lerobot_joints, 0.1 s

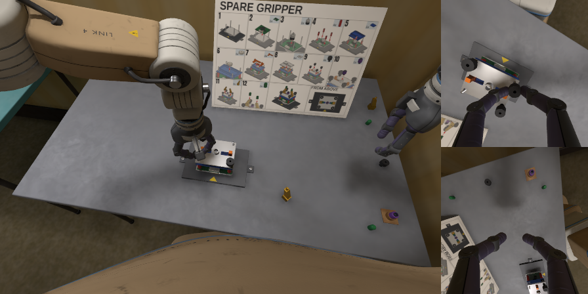R joints 126 64 -126 125 -79 10 -1, 303 -394 217, 0 0 -100, -85 52 0, 27, tips 0 -22 145, 0 22 146. L joints 96 -7 -112 83 -68 7 106, 359 34 124, 0 0 -100, -27 96 0, 15, tips 0 17 145, 0 -15 146. Torso joints 521. Base. Head -5 60. Camera 86 -8 624, 50 -4 -87, -8 -100 0
{"right_j1.pos": 126.2, "right_j2.pos": 64.0, "right_j3.pos": -125.6, "right_j4.pos": 125.3, "right_j5.pos": -78.6, "right_j6.pos": 9.9, "right_j7.pos": -1.1, "right_grip.pos": 22, "right_thumb_x.pos": 0.0, "right_thumb_y.pos": -22.2, "right_thumb_z.pos": 145.5, "right_index_x.pos": 0.0, "right_index_y.pos": 21.8, "right_index_z.pos": 146.2, "left_j1.pos": 95.8, "left_j2.pos": -6.6, "left_j3.pos": -111.5, "left_j4.pos": 83.3, "left_j5.pos": -68.4, "left_j6.pos": 7.1, "left_j7.pos": 105.7, "left_grip.pos": 12, "left_thumb_x.pos": 0.0, "left_thumb_y.pos": 16.6, "left_thumb_z.pos": 145.3, "left_index_x.pos": 0.0, "left_index_y.pos": -15.2, "left_index_z.pos": 145.8, "t1.pos": 521.3, "forward.pos": 0.0, "left.pos": 0.0, "turn_left.pos": 0.0, "pan.pos": -4.9, "tilt.pos": 59.9}

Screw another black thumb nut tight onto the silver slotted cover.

{"right_j1.pos": 126.2, "right_j2.pos": 64.0, "right_j3.pos": -125.6, "right_j4.pos": 125.3, "right_j5.pos": -78.6, "right_j6.pos": 9.9, "right_j7.pos": -1.1, "right_grip.pos": 22, "right_thumb_x.pos": 0.0, "right_thumb_y.pos": -22.3, "right_thumb_z.pos": 145.5, "right_index_x.pos": 0.0, "right_index_y.pos": 21.9, "right_index_z.pos": 146.2, "left_j1.pos": 95.0, "left_j2.pos": -6.7, "left_j3.pos": -112.0, "left_j4.pos": 82.9, "left_j5.pos": -68.0, "left_j6.pos": 6.5, "left_j7.pos": 105.5, "left_grip.pos": 0, "left_thumb_x.pos": 0.0, "left_thumb_y.pos": 1.0, "left_thumb_z.pos": 138.9, "left_index_x.pos": 0.0, "left_index_y.pos": 8.7, "left_index_z.pos": 134.9, "t1.pos": 521.3, "forward.pos": 0.0, "left.pos": 0.0, "turn_left.pos": 0.0, "pan.pos": -4.9, "tilt.pos": 59.9}
